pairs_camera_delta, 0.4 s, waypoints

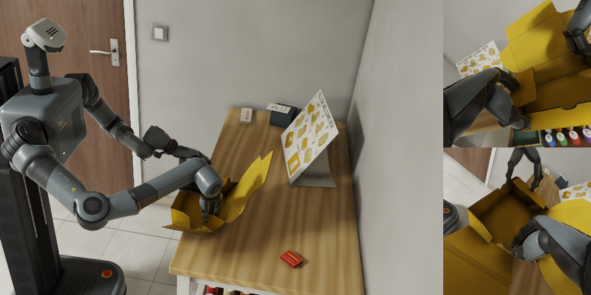R -52 241 1543, -10 92 39, 19 -36 91, 0, tips 16 39 123, 24 52 123, 6 54 125, -13 54 121. L -97 109 1727, 27 89 37, -96 26 8, 79, tips 16 2 123, 28 -92 125, 6 -95 124, -17 -95 121. Base. Camera 1870, 6 -85 -53

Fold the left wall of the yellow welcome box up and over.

R: position x=-10 y=-2 z=+15 rotation rx=-6.7 ry=+13.7 rz=-4.8 thumb thumb_x=+6 thumb_y=+30 thumb_z=-15 index index_x=-1 index_y=-15 index_z=-7 middle middle_x=+0 middle_y=-11 middle_z=-6 ring ring_x=+1 ring_y=-7 ring_z=-3 | L: position x=-1 y=+6 z=+6 rotation rx=+0.1 ry=-0.9 rz=+1.4 grip=-15 thumb thumb_x=+0 thumb_y=-1 thumb_z=+0 index index_x=+0 index_y=+3 index_z=+0 middle middle_x=+0 middle_y=+4 middle_z=+1 ring ring_x=+0 ring_y=+0 ring_z=+0 | base forward=+0 left=+0 turn_left=+0.0
